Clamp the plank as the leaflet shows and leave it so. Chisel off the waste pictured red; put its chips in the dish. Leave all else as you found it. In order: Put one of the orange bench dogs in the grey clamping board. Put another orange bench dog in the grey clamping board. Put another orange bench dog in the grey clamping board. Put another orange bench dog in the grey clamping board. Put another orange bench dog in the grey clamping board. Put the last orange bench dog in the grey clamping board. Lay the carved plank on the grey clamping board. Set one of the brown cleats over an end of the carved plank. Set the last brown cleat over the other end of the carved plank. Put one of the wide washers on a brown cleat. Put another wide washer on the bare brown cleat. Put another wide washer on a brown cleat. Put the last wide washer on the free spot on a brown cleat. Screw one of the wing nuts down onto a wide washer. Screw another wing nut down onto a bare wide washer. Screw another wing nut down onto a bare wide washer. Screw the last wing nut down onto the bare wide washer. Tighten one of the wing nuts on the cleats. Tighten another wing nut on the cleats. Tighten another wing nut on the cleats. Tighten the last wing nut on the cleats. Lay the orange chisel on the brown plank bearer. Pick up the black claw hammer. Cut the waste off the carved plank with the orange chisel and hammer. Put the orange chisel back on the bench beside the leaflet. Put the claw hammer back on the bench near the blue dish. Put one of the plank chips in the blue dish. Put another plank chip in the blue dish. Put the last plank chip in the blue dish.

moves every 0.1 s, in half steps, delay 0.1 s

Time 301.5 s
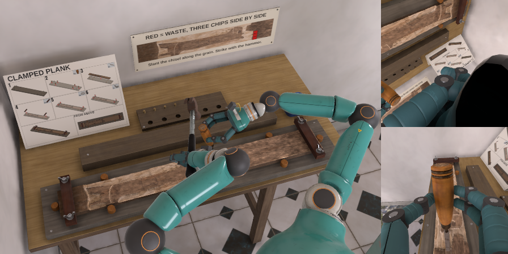C550 R510791482412537471469502595024t500478645i512519646m488520646e634768481 L486766440434560546427435478000t500503639i512533561m488532560e469737363

Lm500455460
hold
R501502496 L509510494m500457460
R502506489 L516530487m500458458
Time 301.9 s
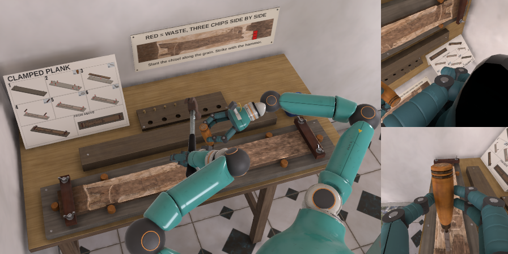C550 R510791482412538470469502595024t500478645i512519646m488520646e634768481 L485766440434560546427436478000t500503639i512533561m488532560e469738363

R505510486 L520544485m500455460
R505510486 L521544487m500457460
R503510488 L519542494
R503508488501498498500 L516536498m500455460e504508512
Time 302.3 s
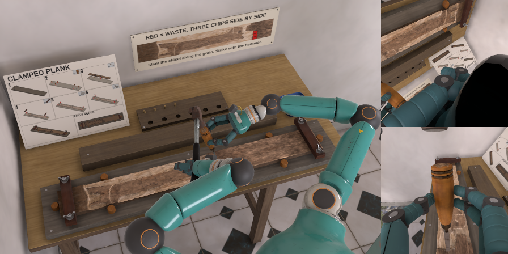C550 R510793479412538470469502595024t500478645i512519646m488520646e635768480 L489776437434559546427435478000t500503639i512533561m488532560e468741366

R503506492 L509522501502500497500
Lm500457460
Lm500458458
L501496498m500455460
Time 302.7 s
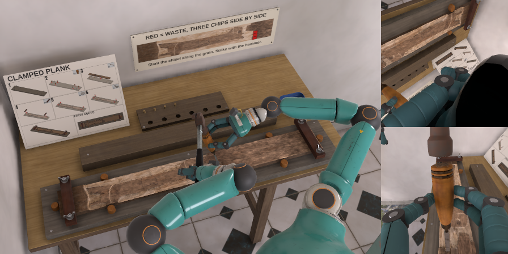C550 R511794478413538470468502595024t500478645i512519646m488520646e635768480 L491780437434560545427435479000t500503639i512533561m488532560e469741367

Lm500457460
hold
R499500497 L501496498506500499500m500455460
R498504496500502500500
R498506496 Lm500457460
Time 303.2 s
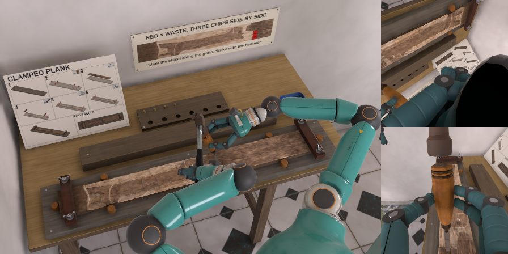C550 R511794478413538470468502595024t500478645i512519646m488520646e635768480 L491780437434560546427435478000t500503639i512533561m488532559e469741367

R499506497 Lm500458458
R501506498 Lm500455460
R500504500 Lm500457460
R500504500
